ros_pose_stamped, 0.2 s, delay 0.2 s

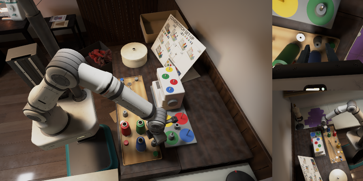R 329 486 950, 0 1 -100, 99 14 0, 42. Base. Camera 602 339 1762, -58 15 -80, 31 95 -5
pose: {position: {x: 0.3293, y: 0.4862, z: 0.9498}, orientation: {x: -0.656, y: -0.754, z: -0.004, w: 0.002}}
gripper: {position: 0.0419}
base: {forward: 0.0000, left: 0.0000, turn_left: 0.000}

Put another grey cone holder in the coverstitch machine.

pose: {position: {x: 0.3294, y: 0.4818, z: 0.9405}, orientation: {x: -0.650, y: -0.760, z: -0.004, w: 0.002}}
base: {forward: 0.0001, left: 0.0000, turn_left: 0.000}
